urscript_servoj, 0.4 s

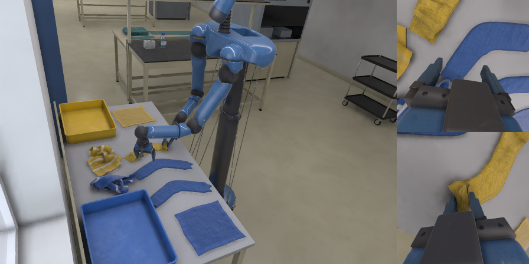R joints -48 -18 104 -20 -66 -19, 342 -27 849, 46 5 -89, 85 -32 42, 32. L joints 0 22 74 12 -106 -119, 533 168 921, -17 -20 -96, -85 53 4, 94. Torso joints 796. Base. Camera 890 1556 2045, -38 -75 -54, -92 38 11
servoj([-0.8396, -0.3148, 1.8222, -0.3449, -1.1573, -0.3312]) # right
rq_move(168) # right
servoj([-0.0068, 0.3884, 1.2931, 0.2118, -1.8506, -2.0771]) # left
rq_move(1) # left
set_torso([0.796])
set_base([0.000, 0.000, 0.0000])

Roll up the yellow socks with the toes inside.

servoj([-0.8397, -0.3145, 1.8234, -0.3455, -1.1581, -0.3318]) # right
rq_move(184) # right
set_base([0.000, 0.000, -0.0002])
